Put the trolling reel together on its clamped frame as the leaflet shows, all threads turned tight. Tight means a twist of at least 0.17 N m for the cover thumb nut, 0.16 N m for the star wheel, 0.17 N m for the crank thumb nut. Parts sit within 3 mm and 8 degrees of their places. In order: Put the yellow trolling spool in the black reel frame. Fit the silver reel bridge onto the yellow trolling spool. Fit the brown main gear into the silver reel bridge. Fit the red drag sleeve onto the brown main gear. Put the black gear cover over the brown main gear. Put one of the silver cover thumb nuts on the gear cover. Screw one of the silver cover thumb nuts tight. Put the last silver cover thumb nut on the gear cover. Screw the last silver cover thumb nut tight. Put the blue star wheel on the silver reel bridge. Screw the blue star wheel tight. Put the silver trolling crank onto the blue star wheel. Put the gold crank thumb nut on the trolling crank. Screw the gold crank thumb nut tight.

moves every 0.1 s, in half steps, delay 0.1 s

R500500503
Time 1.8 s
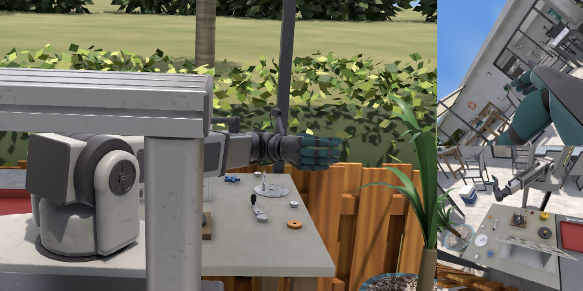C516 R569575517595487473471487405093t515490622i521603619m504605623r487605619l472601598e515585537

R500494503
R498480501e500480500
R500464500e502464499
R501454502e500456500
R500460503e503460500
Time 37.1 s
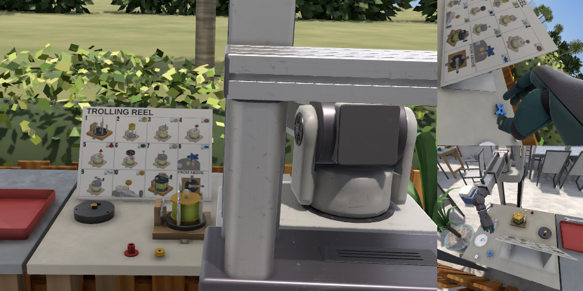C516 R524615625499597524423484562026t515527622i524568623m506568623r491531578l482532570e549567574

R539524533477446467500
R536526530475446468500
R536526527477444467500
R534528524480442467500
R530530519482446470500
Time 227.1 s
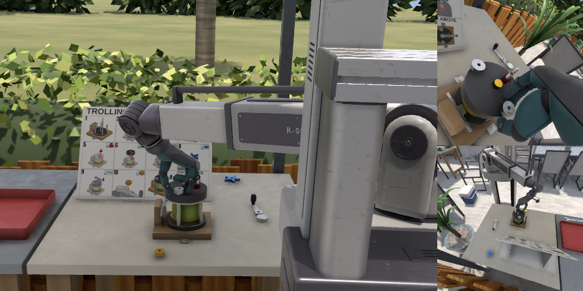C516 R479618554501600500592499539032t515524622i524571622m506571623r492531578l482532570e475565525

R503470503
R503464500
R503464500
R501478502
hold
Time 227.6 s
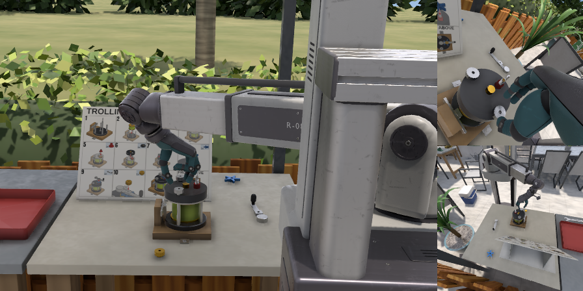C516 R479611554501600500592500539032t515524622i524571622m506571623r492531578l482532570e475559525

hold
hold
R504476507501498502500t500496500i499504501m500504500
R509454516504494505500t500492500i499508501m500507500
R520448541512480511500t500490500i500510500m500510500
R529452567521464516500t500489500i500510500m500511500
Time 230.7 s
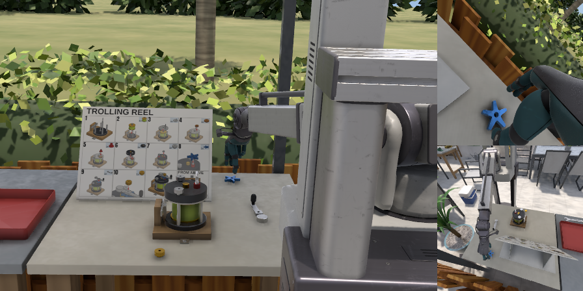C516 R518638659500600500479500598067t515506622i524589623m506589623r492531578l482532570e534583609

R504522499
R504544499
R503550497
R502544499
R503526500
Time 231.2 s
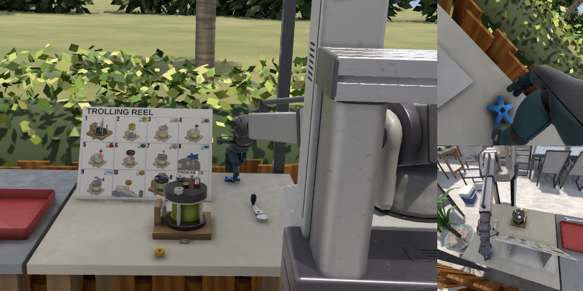C516 R519645659500600500480500598067t515506622i524589623m506589623r492531578l482532570e534590609

hold
hold
Rt500504500i500499500m500497500
Rt500505500i500497500m500495500
Ri500496500
Ri500495500m500495500
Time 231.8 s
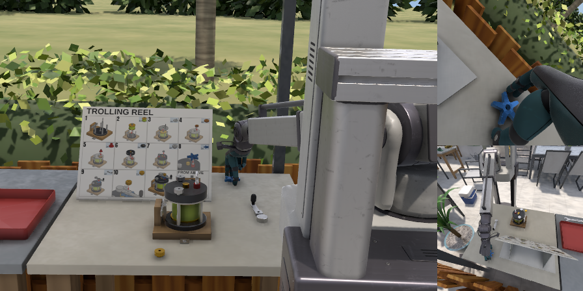C516 R519649659500600500480500598065t515507622i524587623m506587623r492531578l482532570e534593609

Ri500495500m500495500
Rt500504500i500495500m500495500
Rt500505500i500496500m500494500
Rt500505500i500495500m500494500
Rt500505500i500495500m500494500
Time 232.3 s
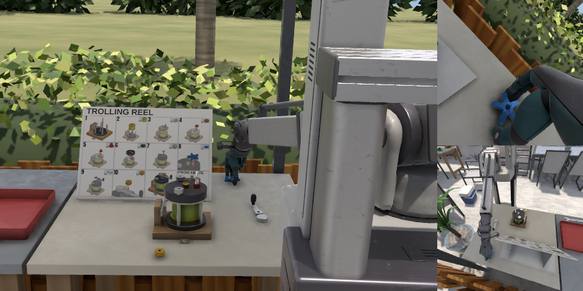C516 R519649659500600500480500598056t515509622i524580623m506580623r492531578l482532570e534593609

Rt500505500i500495500m500494500
Rt500501500i500495500m500494500
Rt500504499i500498500m500497499
Rt500511498i500496499m500495498r500500497l501500499
Rt501517497i500494499m500493497r500499496l501499496
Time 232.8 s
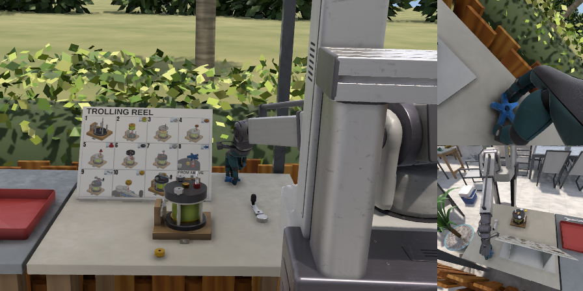C516 R519649659500600500480500598047t515512622i524575623m506574623r492531578l482532570e534593609

Rt501517497i499492499m499492498r500499496l502499496
Ri499491499m499491498r500499496l502499496
R501498502t501516497r500499496l501500496
R501490502r500499496l501499496
R501478502r500499496l501499496
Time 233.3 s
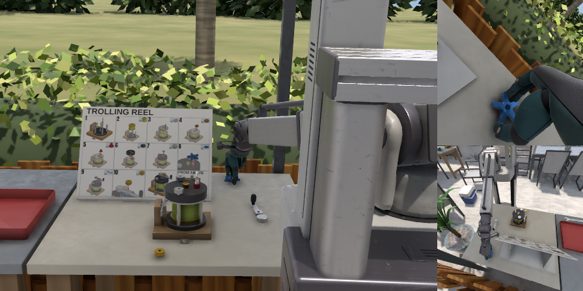C516 R519649659500600500480500598044t515515622i523574623m507573623r492530573l483531564e534593609

R502468499r500499496l501500497
R502462499t500515497r500499496
R501462502r500499496l500501498
R501472502
hold
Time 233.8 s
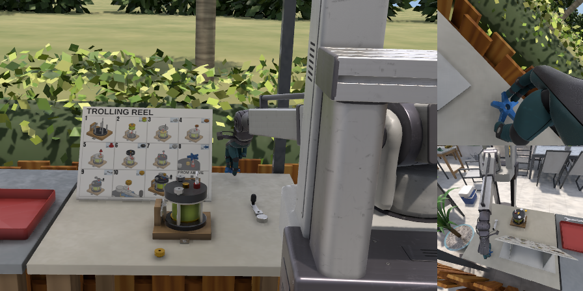C516 R519640659500600500480500598043t515516622i523574623m507573623r492528567l484531558e534586609

Rr500500497l500500499
hold
hold
R502484472511488504500
R500468442522474507500
R501460415529468509500
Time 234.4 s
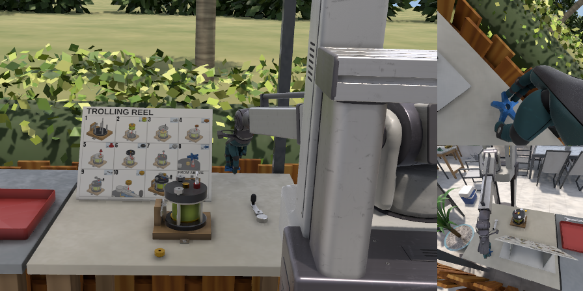C516 R518638657499600503476497597042t514516622i523574623m507572623r492528565l483531557e536584606

R500462402533466508500
R498462396531466505500
R494462397524468503500
R491462397516468500500
R489462398510468497500
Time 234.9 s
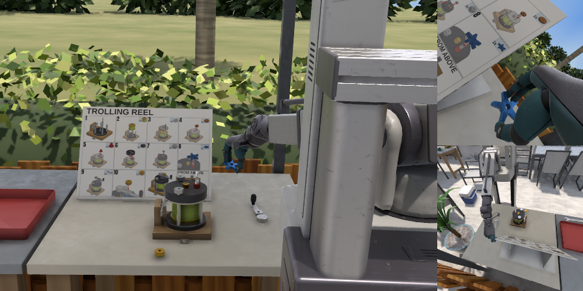C516 R517628635490596527451472582042t514516622i523574623m507572623r492528565l483531556e546582574

R486462401503468495500
R483462401502466493500
R479460402502466493500t502514497i501492499r500501498
R475460403502466493500
R470460404498462491500
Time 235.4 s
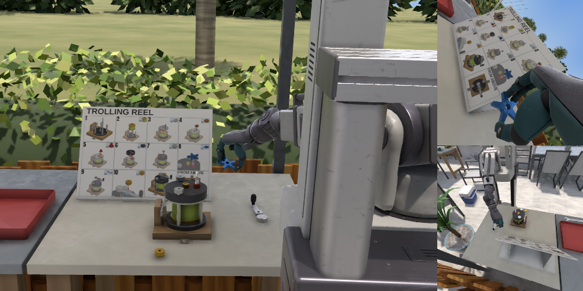C516 R513618607486594531428469562042t514516622i523574623m507572623r492528565l483531556e550572552

R466460408494460490500
R460460410487456485500
R455462414480454480500
R448466421473450478500
R446474431472448477500
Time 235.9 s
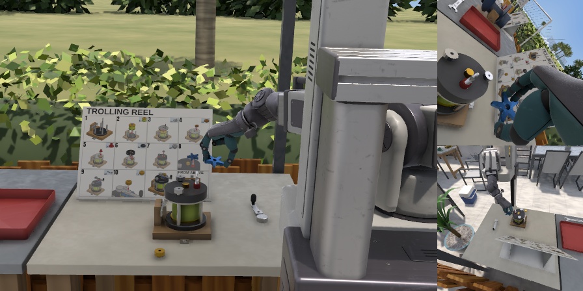C516 R501606578488597519406483528042t515516622i523574623m507572623r493529564l483531556e545559542

R457492453476458481500
R471508469483470486500
R487510488489486493500
R496504498
R501500502t502515497m498490497
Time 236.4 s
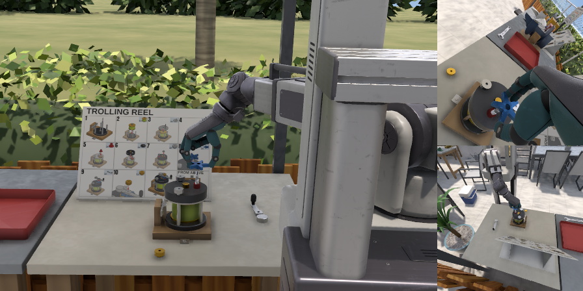C516 R492604566500600501400500498043t515516622i523574623m507573623r493529564l483531556e531553548

hold
R501500502
R498508501
R497516503501498502500
R498520501
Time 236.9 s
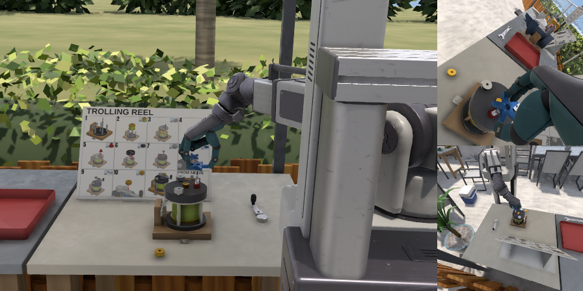C516 R491605565500600499400500498043t516515622i523574623m507573623r493529564l483531556e531554548

R500520500
R501512502
hold
hold
hold
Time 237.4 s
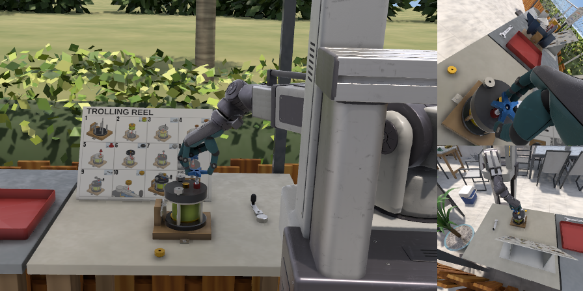C516 R491609565500600500400500497043t516515622i523574623m507573623r493529564l483531556e530557548

R501504502
R501510502
R501514502
R501516502t500515497
R501518502
R503518500
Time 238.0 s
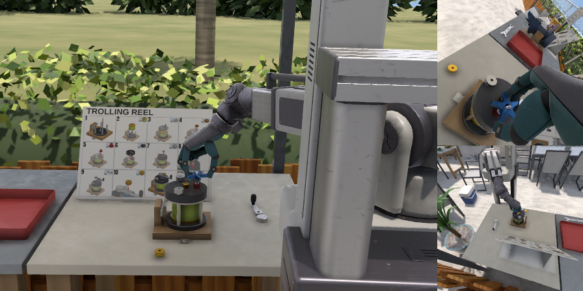C516 R491612565500600500400500497043t516515622i523574623m507573623r493529564l483531556e530560548

R503510500
R501502502i502493499
hold
hold
R502502499500546500500t501508499i501496500m499495499
R502502499500592500500t500501500i499500500m499500500r500500501
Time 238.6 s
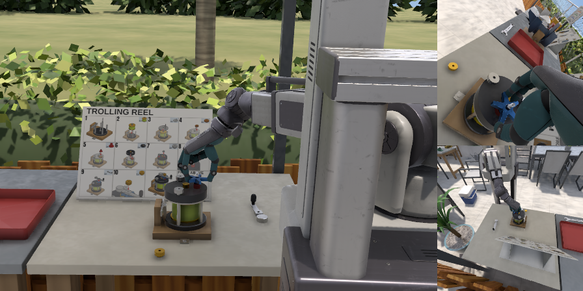C516 R491614566500600500400500502044t515515622i523574623m507573623r493529564l483531556e530562548

R500502497500604500500t500501500i499500500m499500500r500499500
R499502498500604500500t501500500m500499500r500500499
R499500498501602502500t501501500i501499500r500500499
R499500498503600500500
R500500500502602499500
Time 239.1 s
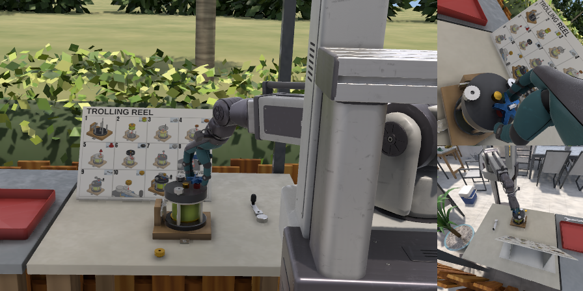C516 R490615565500600499437501578046t515514622i522575623m508575624r493528564l483531557e526561527

R500500503502606499500t500501500m499496499
R500500503502608499500t500502500
R500500503502610499500i500498500m498495499
R500500503502610499500m498494499
R500500503500610497500i500497500
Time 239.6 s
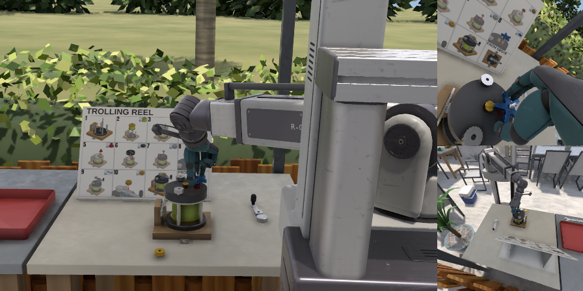C516 R490615565499600500540500592045t515516622i523576623m508576624r493528564l483531557e504562521

R501500502499610498500m499493499
R501500502499608498500i500498500m499494499
R500500500499576498500t499496500i500502500m499498499
R500500500499534498500t499493500i501507500m498505499r499501505l500499504
Rt499491499i502511500m498510498r499501506l500500508
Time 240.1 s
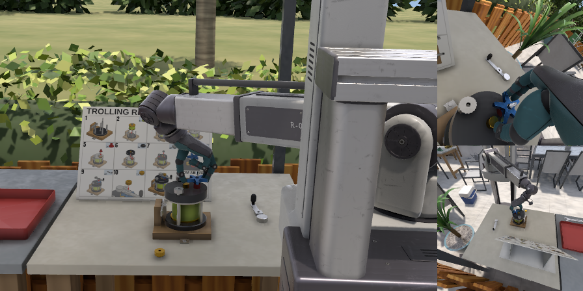C516 R490615566500600501595500530048t515514622i522578623m507577624r493528564l483531557e483562536

Rt500495499i502511499m498510498l500500506
Ri500505500m499508499r499502507l499502509
Rm500503501r499502506
Ri499499500m501500501
Ri500499500r500501502
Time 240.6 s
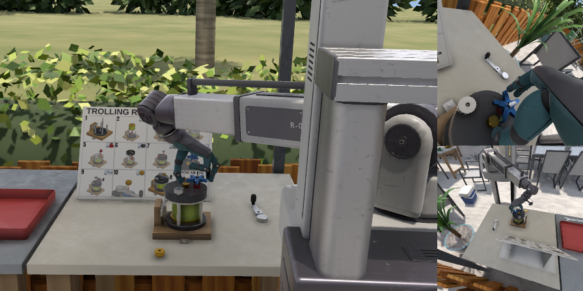C516 R490615565500600501596500529066t515507621i524588623m505588622r491531576l482531568e483563537

Rt500501500r500500501l501501502
Rr500500501
hold
R501500502498470501500l500500501
R501500502498428501500
R503498500500406500500
R503498500502400499500
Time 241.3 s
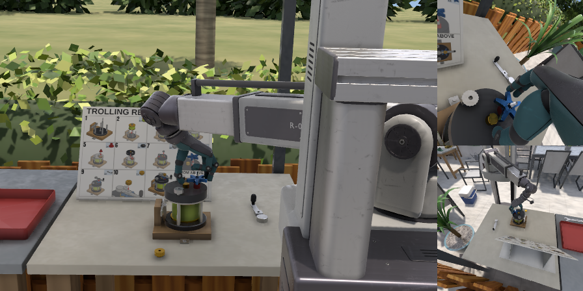C516 R489615566500600500585500552064t515509621i524587623m506587623r491531578l482532570e487562532

R503498500500400500500
R503498500500398500500
R503498500501398502500
R503498500501398502500
R504498502500400503500
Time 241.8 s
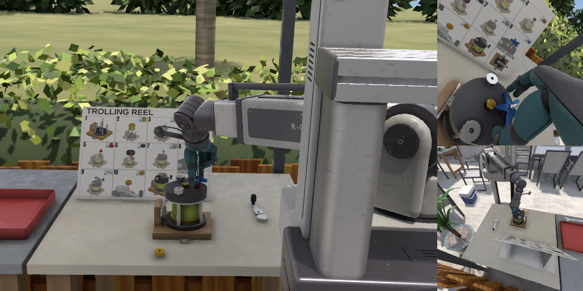C516 R489615565502600499517501599064t515509621i524587623m506587623r491531578l482532570e509562521

R504498502500400503500
R505498503500400503500
R507498505500400503500
R504498505500400503500
R501498504498400501500
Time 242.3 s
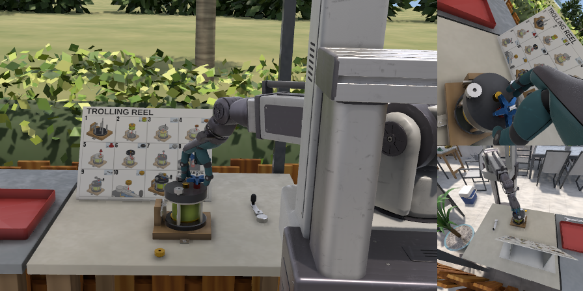C516 R490615565502600500423502564064t515509621i524587623m506587623r491531578l482532570e527561530

R502498506498398501500
R504498505497400503500
R503498503496400501500
R501498504497398500500t500499500i500499500m500499500
R501498504497398500500t500502500i500496500m500496500
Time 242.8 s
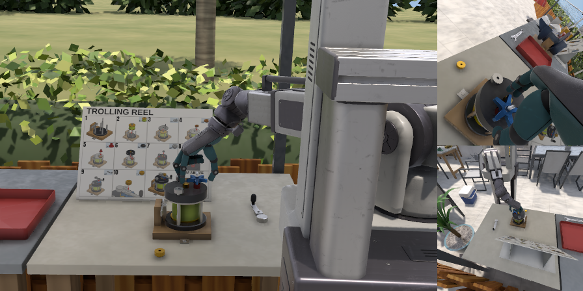C516 R490615565501600502403502475064t515509621i524587623m506587623r491531578l482532570e527561553

R501498504497402500500t500506500i500493500m500492500
R501498504497428500500t500509500i500495500m500490500
R501500502497470500500t500506501i500495500m500495500
R501500502t500496500i500495500m500496500
Rt500499500i500499500m500499500
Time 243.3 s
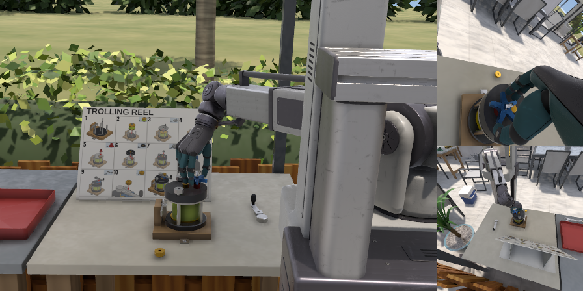C516 R490614566500600501442501419052t515512622i524580623m506578623r491531578l482532570e515562568

R501500502500530500500t501516497i499494499m500492498r500499497l501500499
R503500500500570500500t502531493i499487498m500485496r500499496l501499496
R504500499500594500500t503536489i499484497m499481494r500499496l502499496
R502498499501602502500t503532491i499489499m499483495r500499496l502500496
R500498497501602502500i499488498m499482495r500499496l502500496
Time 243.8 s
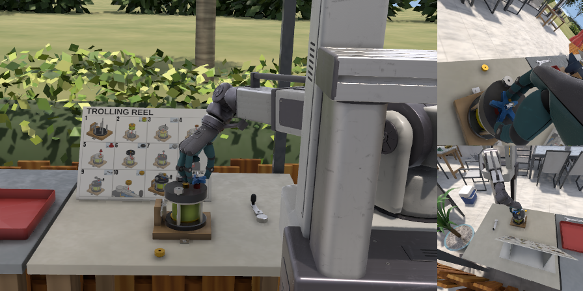C516 R490615566502600501413502450043t515515622i523572622m507575622r491531575l482531567e523562561

R505498496501600502500t505516496i500491499m500489497r500499496l501499496
R506498495503602503500t505504499i501497500m500495499r500499496l501499496
R505498493503600503500t505499500i501500500m499498499r500499496l500499496
R502498493501600502500t505495501i501502500m499499500r500499496
R501498492501598502500t505493502i501502500m499500500r500499496l500501498
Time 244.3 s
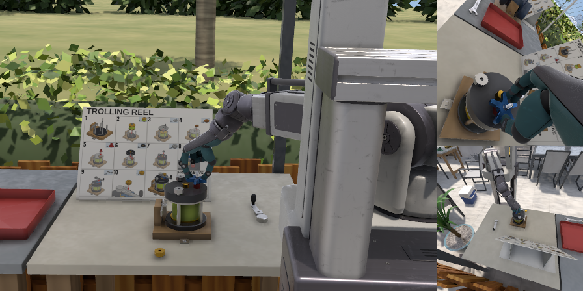C516 R490615567502600500410501543027t511529619i522571623m507571622r492529570l484530560e530561537

R499498493501600502500t505491502i501503500r500500496l500501500
R498500494501600502500t505492502m500501500r500501498l500501502
R496500495503602500500t505494501i501502500r500501501l500500505
R496500498503602500500t505495501r500501503l500500506
R496500501502600499500t505496501r500501504l500501506
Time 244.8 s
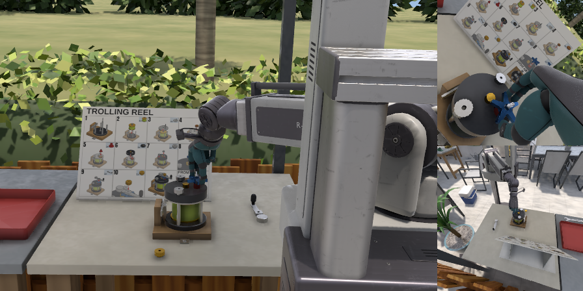C516 R491615566500600499482501598040t510520621i522575623m506574623r492529568l483531560e516561521

R497500503502602499500r500501503l500501505
R498500504502602499500t504502500i501499500m500498500
R498500504500600500500t504507499i501498500m500497499r500500497l501500500
R500500506500602500500i501497500m500496499r500499496l501500497
R500500506499600498500t503506499m500497499r500499497
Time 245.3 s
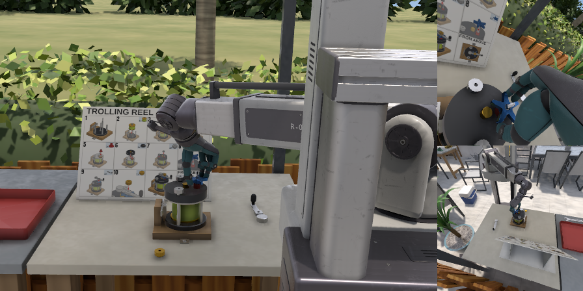C516 R491615565499600500569500572044t511516622i523576623m506574623r492530573l483531565e493562527

R500498506499572498500t501503500i500499500m500499500r499500500l501500500
Rt500499500i500501500m500501500r500501502l500500502
R501500504499506498500i500501500r500501502
R501500504t502499500i500502500m500501500l500500502
Rt502499500m500502500
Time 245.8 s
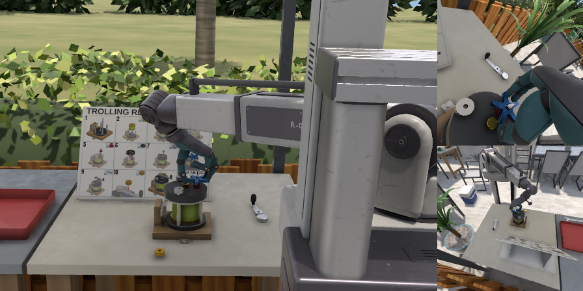C516 R491615566500600500596500529045t509515621i523576623m507575622r492530572l483531564e484562537

Rt502497500i500503500m500503500
Rt503494500i500506500m500507500r500500501l500500502
Rt505491500i501510500m500510500r500500502
Rt504494500i501507500r500500503l500500503
Rt502499500
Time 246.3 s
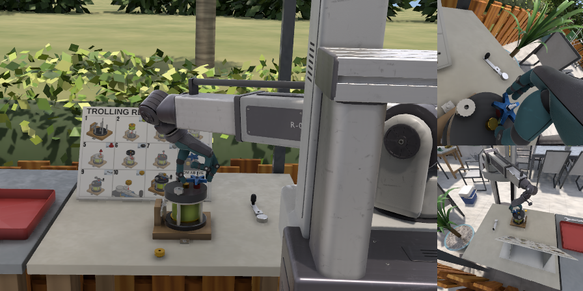C516 R490615566500600500596500529056t511510621i523582623m507580623r492531574l482531565e483562538

Rr499501502l500501502
Rl500501502
Rr500500501l500501502
Rl500501502
Rl500501502
R501500502500468500500
R501498502500422500500
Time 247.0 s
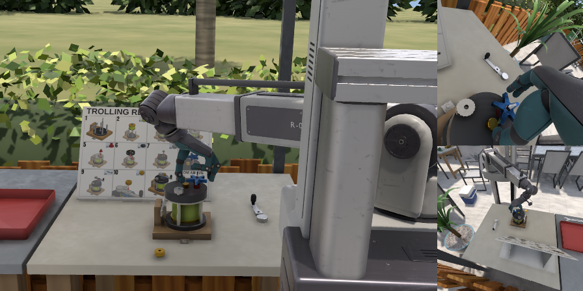C516 R490615566500600500595500532064t514508621i524587623m507587622r492531578l482532570e483562537

R502498499501398502500
R502498499501392502500
R503498500500390500500
R503498500500388500500
R503498500500388503500
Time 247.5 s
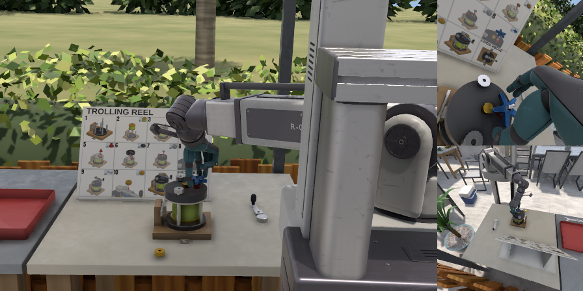C516 R490615566501600499528501596064t514508621i524587623m507587622r492531578l482532570e501562523

R503498500500392503500
R504498502500394503500
R504498502501398504500
R504498505501400504500
R504498505500400503500
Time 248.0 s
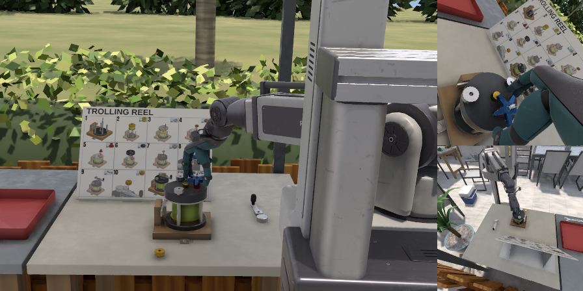C516 R490615565502600499434502575064t514508621i524587623m507587622r492531578l482532570e524561526

R501498504498396501500
R501498504498392501500
R501498504497390503500
R501498504497390503500
R501498504496390501500t501501500i500495500m500497500
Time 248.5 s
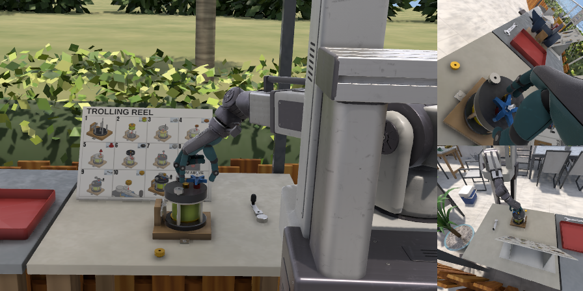C516 R490615565502600501400502495064t514508621i524587623m507587622r492531578l482532570e529561548

R501498504497392500500t501505500i500493500m500493500
R501498504497410500500t501508500
R500498503497454500500t500510500i500494500m500495500
Rt500501501i500495500m500495500
Rt500504500m499497500r500500499l501500500
